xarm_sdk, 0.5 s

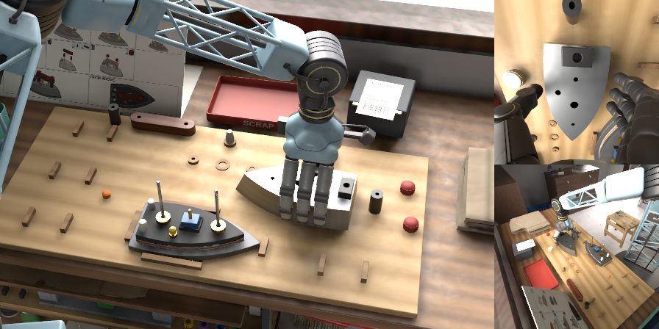R 557 -504 64, -1 1 -100, -95 32 1, 122, tips 0 -73 176, 30 72 178, 0 72 178, -30 72 178. Base. Camera -401 -324 1088, 71 -5 -71, -8 -100 -2
arm.set_servo_cartesian([557.3, -503.8, 63.6, 179.2, 0.2, -108.9])
arm.set_gripper_position(679)
arm.move_thumb(0.0, -73.5, 175.9)
arm.move_index(30.3, 71.7, 178.0)
arm.move_middle(0.0, 71.6, 177.9)
arm.move_ring(-30.3, 71.6, 178.0)
base.move(0.0, 0.0, 0.0)

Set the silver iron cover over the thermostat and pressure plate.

arm.set_servo_cartesian([557.3, -503.1, 57.2, 179.3, 0.1, -108.8])
arm.set_gripper_position(654)
arm.move_thumb(0.0, -69.5, 175.9)
arm.move_index(30.3, 67.7, 178.0)
arm.move_middle(0.0, 67.6, 177.9)
arm.move_ring(-30.3, 67.6, 178.0)
